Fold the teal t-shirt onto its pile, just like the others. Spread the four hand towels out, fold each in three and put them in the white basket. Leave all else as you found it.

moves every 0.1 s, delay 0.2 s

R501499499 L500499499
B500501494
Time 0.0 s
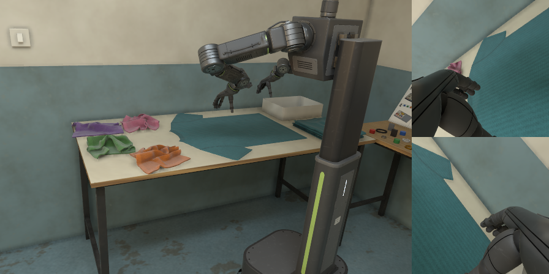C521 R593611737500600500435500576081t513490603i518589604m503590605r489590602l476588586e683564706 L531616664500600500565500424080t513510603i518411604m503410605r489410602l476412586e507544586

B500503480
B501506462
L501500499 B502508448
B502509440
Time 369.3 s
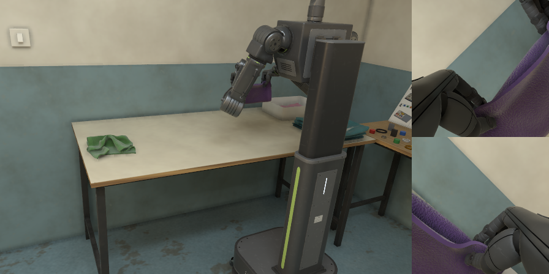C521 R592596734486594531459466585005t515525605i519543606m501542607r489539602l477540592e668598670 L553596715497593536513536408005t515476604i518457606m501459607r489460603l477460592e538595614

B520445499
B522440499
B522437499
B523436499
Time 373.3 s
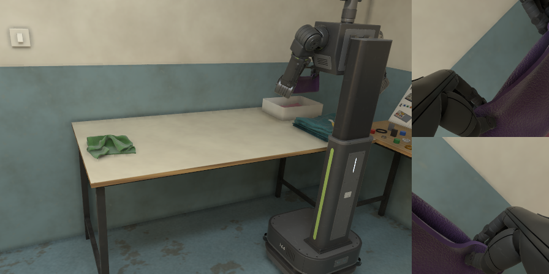C521 R684595809485594531459466585005t515525605i519543606m501542607r489539602l477540592e752587729 L645595791496593536513536408006t515476604i518457606m501459607r489460603l477460592e612592695

R499500499 L499500498
R499505498e501505501 L499505498e500506500
R499513498e501513501 L499514498e500514500
R500523498e501521500 L499523498e500522500
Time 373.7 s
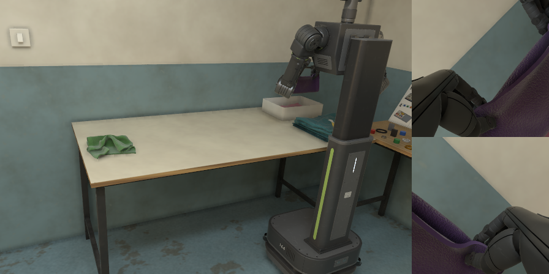C521 R684595809485594531459466585005t515525605i519543606m501542607r489539602l477540592e752588729 L645595791496593536513536408006t515476604i518457606m501459607r489460603l477460592e611592695

R500531499e500527498 L500531499e500527498
R500532499e500528498 L500532499e500528499
R500530499e500528498 L499531499e500528499
R500526499e500527500 L499526498e500527500
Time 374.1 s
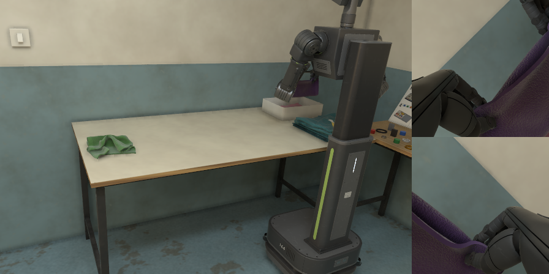C521 R684604809485594531459466585005t515525605i519543606m501542607r489539602l477540592e752595728 L646604791496593536513536408006t515476604i518457606m501459607r489460603l477460592e612600694

R500525499e500527500 L499525498e500527500
R500525499e500527501 L499525498e500527501
R500522499e500527502 L499523498e500527502
R500516498e500523503 L499517498e500523503
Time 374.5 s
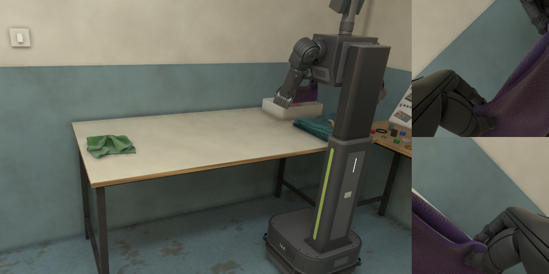C521 R684613809485594531459466585005t515525605i519543606m501542607r489539602l477540592e752604728 L645613791496593536513536408006t515476604i518457606m501459607r489460603l477460592e612609694

hold
hold
hold
R499500499
